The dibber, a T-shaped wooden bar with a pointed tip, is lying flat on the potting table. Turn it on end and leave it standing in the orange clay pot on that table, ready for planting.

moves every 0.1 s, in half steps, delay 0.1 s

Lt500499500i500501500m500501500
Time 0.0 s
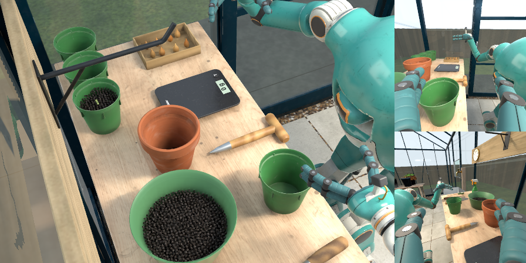C549 R515683509507509401400500493126t500425646i512574647m488574647e542743591 L561705400459507591591504541126t500575645i512426647m488426647e619765361

L495498503498498498500t500491500i500509500m500509500
L488498510495494493500t500488500i500512500m500512500
L480496519492488486500t500489500i500511500m500511500
L473496526489484482500t500492500i500511500m500511500
L466494533486480477500t500493500i500511500m500511500
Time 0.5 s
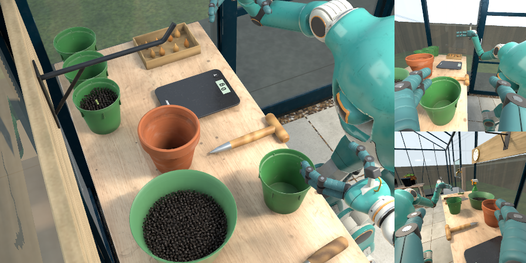C549 R515683509507509401400500493126t500425646i512574647m488574647e542743591 L558704402454515587588499547107t500563646i512439647m488439647e619762358

L464494534484478475500t500494500i500511500m500511500
L463496536486478477500t500494500i500511500m500511500
L463496536486476477500t500494500i500511500m500511500
L465496539486476477500t500493500i500511500m500511500
L465498541486476477500t500492500i500511500m500511500
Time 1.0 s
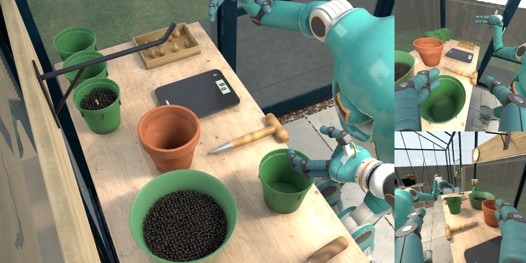C549 R515683509507509401400500493126t500425646i512574647m488574647e542743591 L548704411444536575577489563083t500554646i512454647m488454647e616744347

L465500541486474477500t500491500i500512500m500512500
L469502541486474477500t500491500i500505500m500505500
L471502542487474480500t500491500i500505500m500505500e440412498
L472502542487472482500t500490500i500504500m500504500e425420511
L476506545487470483500t500500499i500502499m500502499
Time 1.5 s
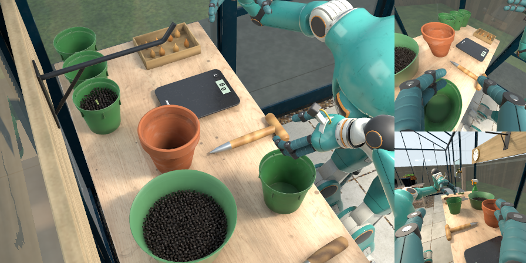C549 R515683509507509401400500493126t500425646i512574647m488574647e542743591 L538704423439560551554485583056t500540646i512467647m488467647e604718342

L478508545487470483500t500492498i500509498m500509498
L480510545487470483500t500495500i500501500m500501500
L482512548486470485500t500495500
L483516550486468487500t500496500i500501500m500501500
L487518551486468489500t500499500i500499500m500499500
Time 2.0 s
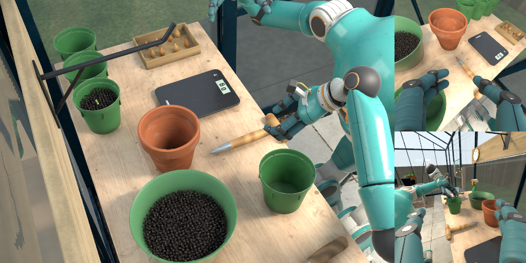C549 R515683509507509401400500493126t500425646i512574647m488574647e542743591 L532708435438575524526491596044t500532645i512471647m488471647e580699353

Re500502500 L490524549486468489500e436432576
L490528549488468490500e455420575
L492532547487468492500e461422583
L494538548485468493500e464428593
L496544548485468495500e469434600
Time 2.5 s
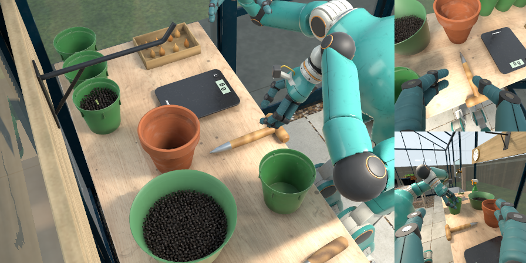C549 R515683509507509401400500493126t500425646i512574647m488574647e542743591 L529714447441581497498502600043t500531645i512471646m488471646e563680375

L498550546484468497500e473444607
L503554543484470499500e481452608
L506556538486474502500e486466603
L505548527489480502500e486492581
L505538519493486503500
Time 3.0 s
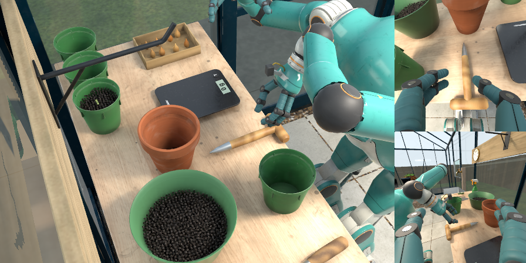C549 R515683509507509401400500493126t500425646i512574647m488574647e542743591 L530729459448578466468519593043t500531645i512471646m488471646e556665404

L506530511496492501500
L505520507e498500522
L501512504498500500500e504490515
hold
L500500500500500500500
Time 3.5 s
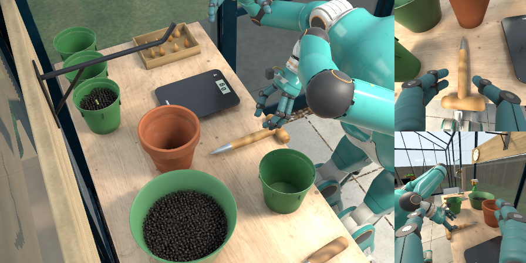C549 R515683509507509401400500493126t500425646i512574647m488574647e542743591 L531735461449576460463522590043t500531645i512471646m488471646e554666414

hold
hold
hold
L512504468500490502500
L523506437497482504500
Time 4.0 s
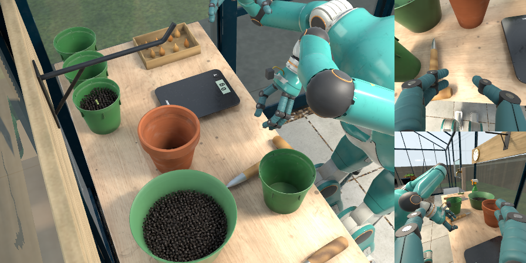C549 R515683509507509401400500493126t500425646i512574647m488574647e542743591 L531735461449576460463522590043t500531645i512471646m488471646e554666414

L524510429497480506500e510488465
L520512441497484504500e518474479
L512508466498490502500e514476488
hold
hold
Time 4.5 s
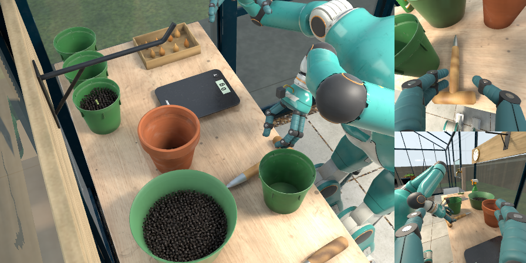C549 R515684509507509401400500493126t500425646i512574647m488574647e542743591 L536737446452574452449522584043t500531645i512471646m488471646e557662407

hold
L505506481500494500500
L510516463500490500500
L508534465
L504546476500496500500
L502540490
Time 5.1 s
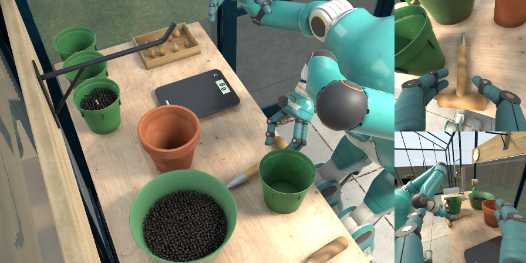C549 R515683509507509401400500493126t500425646i512574647m488574647e542743591 L538741440455574450446522581043t500531645i512471646m488471646e557664403

L502530498
L502522500
L500514500
Lt500497500i500504500m500504500
Lt500490501i500512500m500512500
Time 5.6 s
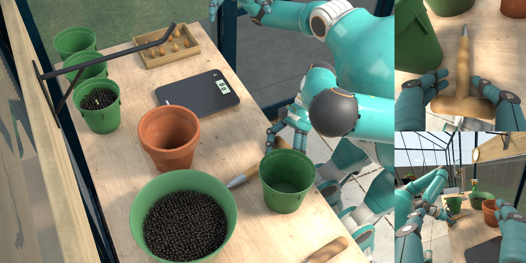C549 R515683509507509401400500493126t500425646i512574647m488574647e542743591 L538748439454573449444521580042t500530645i512471646m488471646e554669404

L503510496t500490501
Lt500489501i500511500m500511500
Lt500499500i500505500m500505500
Lt500500499i500500499m500500499
Lt500490496i500506497m500507497
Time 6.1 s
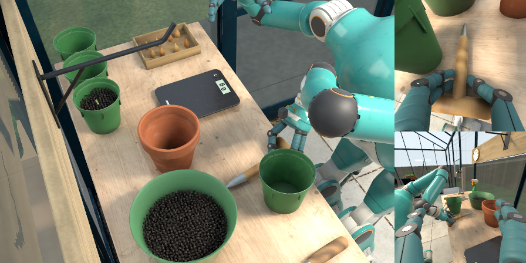C549 R515683509507509401400500493126t500425646i512574647m488574647e542743591 L538749439454573450444520581020t500520645i512483647m488483647e554669404

Lt500480492i500514494m500514494
Lt500473488i500519492m500520492
Li500519492
Li500519492m500520492
hold
hold
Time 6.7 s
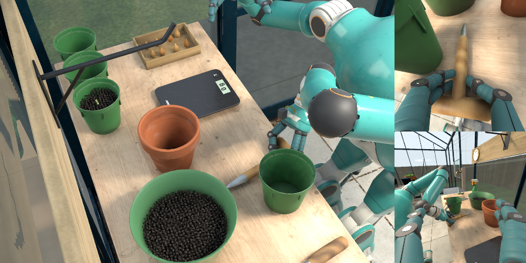C549 R515683509507509401400500493126t500425646i512574647m488574647e542743591 L538749439455573449445522580016t500517644i512484645m488484645e554669404

L502490500504500503500
L500470500509498508500
L497444504514496515500t500479490i500518493m500519493e526460478
L497426508519494520500t500484493i500513495m500514495e535450474
L490418512522494524500t500482492i500515495m500516494e538452468
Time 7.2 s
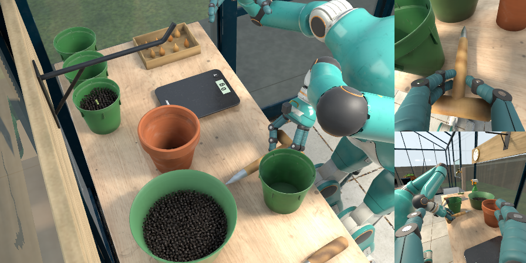C549 R515683509507509401400500493126t500425646i512574647m488574647e542743591 L537740439450573454442511581016t500517644i512485645m488483646e557665401

L482418513524494524500t500479490i500517493m500519492e538460466
L476422512526494525500t500476488i500519492m500521491e537468462
L474424510528494523500e535476459
L472430507531494522500e533484459
L470434507531494520500
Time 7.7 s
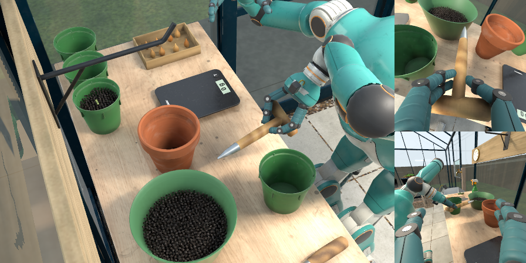C549 R515683509507509401400500493126t500425646i512574647m488574647e542743591 L531718443436570469438477575015t500517644i512485645m488484646e567655391

L468438507531494518500
L466442506534494516500
L464444506534494512500
L463446504535494510500
L463448504535494508500
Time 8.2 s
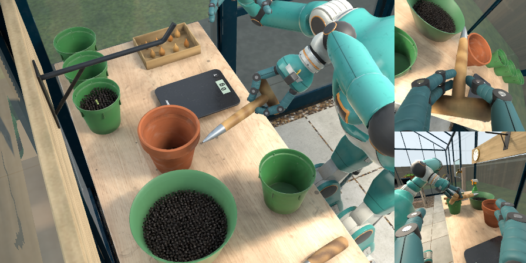C549 R515683509507509401400500493126t500425646i512574647m488574647e542743591 L522702445428568486439447559015t500517644i512485645m488484646e574654380

L463450504535494506500e515508472
L461452503536494504500e512510476
L461456501536494502500e508514477
L461458501537494498500e505516481
L461460501537494496500
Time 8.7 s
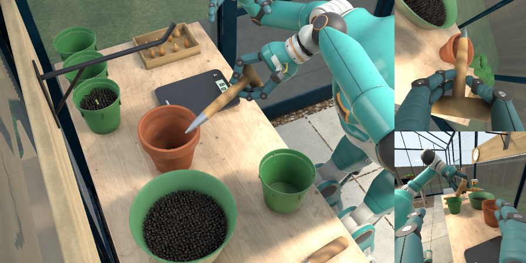C549 R515683509507509401400500493126t500425646i512574647m488574647e542743591 L511689446425566505438428533015t500517644i512485645m488484646e578658373

L462464499537494496500
L462464499536494494500
L462468499536494492500
L462472499536492492500
L462478496534492490500
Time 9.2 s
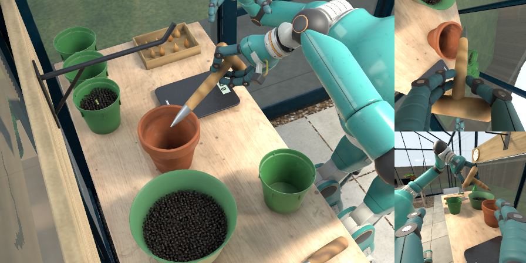C549 R515683509507509401400500493126t500425646i512574647m488574647e542743591 L500680446429566523432426503015t500517644i512485645m488484646e576662370

L464480496533494487500
L462484496533492485500
L462488496533492485500
L463494492531492483500t500477489i500519491
L465498490529490483500
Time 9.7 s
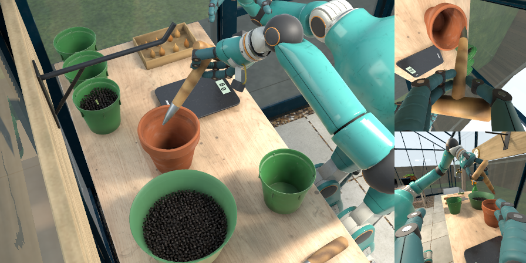C549 R515683509507509401400500493126t500425646i512574647m488574647e542743591 L490676445435566539424440475015t500517644i512485645m488484646e572667371

L469504491525492486500
L477506492520494489500
L487504494511496494500
hold
hold
